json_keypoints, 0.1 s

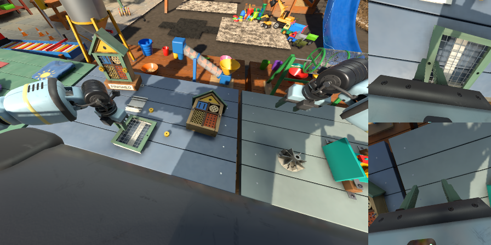R 635 -312 137, 35 -3 -94, -6 -100 1, 59. L 406 383 38, 0 0 -100, -6 -100 0, 19. Base. Head 15 56. Camera 185 19 531, 54 15 -83, 26 -97 0
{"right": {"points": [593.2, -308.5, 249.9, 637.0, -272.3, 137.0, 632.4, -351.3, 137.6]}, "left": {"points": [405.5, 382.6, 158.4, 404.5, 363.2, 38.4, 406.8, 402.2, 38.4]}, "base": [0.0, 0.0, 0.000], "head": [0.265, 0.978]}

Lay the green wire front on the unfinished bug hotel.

{"right": {"points": [593.1, -308.6, 250.4, 636.9, -272.4, 137.5, 632.3, -351.4, 138.2]}, "left": {"points": [407.1, 379.9, 197.4, 406.8, 370.1, 77.4, 408.0, 390.0, 77.4]}, "base": [-0.1, 0.2, 0.000], "head": [0.265, 0.977]}
